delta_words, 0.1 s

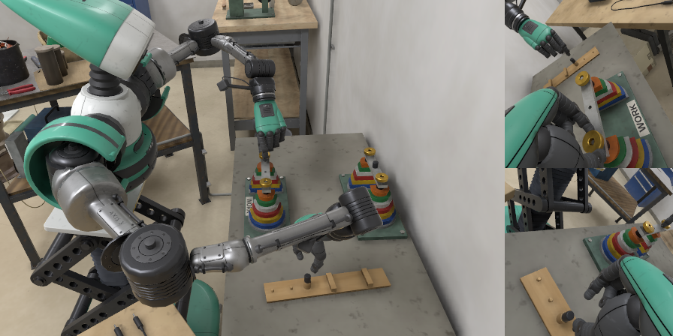R 83 627 579, 0 100 0, -58 0 81, 15, tips 15 26 124, 15 68 125, 6 43 74, -10 40 66, -21 39 59. L 3 568 909, -1 100 1, -17 -1 99, 13, tips 17 -27 124, 15 -64 125, 7 -45 63, -10 -42 56, -22 -41 51. Base. Camera 1531, -3 56 83, 100 5 0

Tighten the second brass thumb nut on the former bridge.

R right 0 open 1t500500501i500500500m500500500r500500499l500500500 L right 2 away 2 cw 28 close 13t500479493i504523492m500500500r500500500l500500500 B500500500
